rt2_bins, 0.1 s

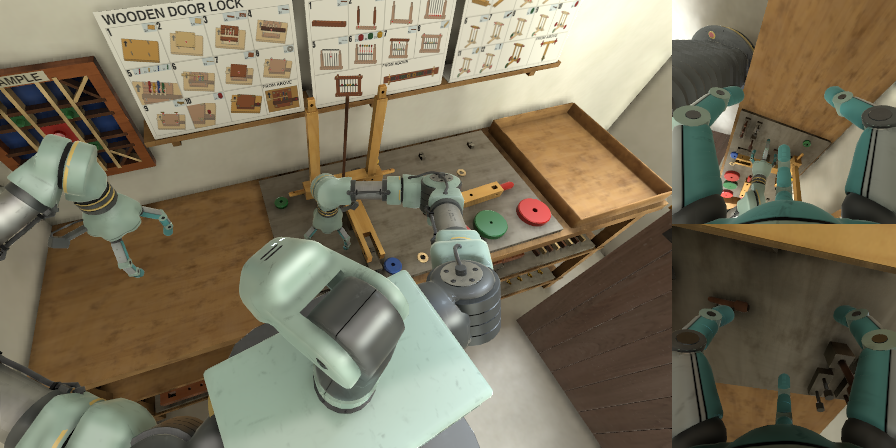R 487 -214 864, 4 -1 -100, -86 51 -4, 121, tips 0 -68 147, 59 34 147, -60 34 147. L 473 228 1169, 0 0 -100, 71 70 0, 100, tips 0 58 147, 50 -29 147, -50 -29 147. Base. Camera -26 47 1780, 49 -28 -83, -47 -88 2

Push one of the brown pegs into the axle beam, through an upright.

0 129 129 129 130 126 114 69 128 129 128 126 127 128 130 127 128 128 128 128 128 128 128 75 128 128 128 128 128 128 128 128 128 128 128 128
